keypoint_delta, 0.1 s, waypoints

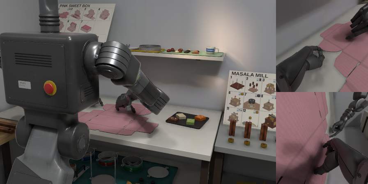R -63 524 1520, 20 78 59, -94 -1 34, 60, tips 11 -5 124, 12 96 125, 6 44 73, -10 41 64, -21 39 58. L -263 535 1595, 28 94 -17, -66 5 -75, 0, tips 32 -78 94, 28 -110 122, 5 -40 64, -10 -37 59, -22 -38 54. Base. Camera 536, 0 26 97, 100 -2 0

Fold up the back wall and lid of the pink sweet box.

R500505500496500500505501497t503501501i502500500m500500500r500500499l500500500 L493509504517491484523489490t500500500i503501500m500500500r500500500l500501500 B500500500
